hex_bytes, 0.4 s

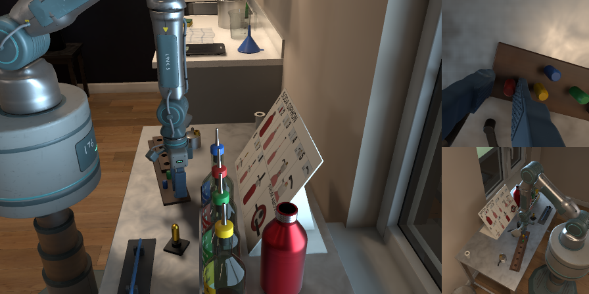R -132 677 949, -1 100 0, -26 0 97, 28. Base. Camera 707, -1 50 87, 100 1 0

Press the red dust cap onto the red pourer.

8027F5832800800800AFA800800800
